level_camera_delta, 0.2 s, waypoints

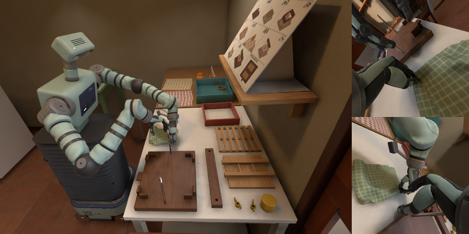R -131 564 738, 0 100 0, 88 0 47, 50, tips 13 8 105, 17 71 106, 3 71 105. L -69 657 770, 0 100 0, -8 0 100, 0, tips 13 -35 104, 17 -47 106, 4 -41 103. Base. Camera 1455, -4 55 84, 100 8 0

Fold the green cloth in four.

R515481489500518500501t500500500i500500500m500500500 L500497501500500500527t500516500i500487499m500482502 B500500500
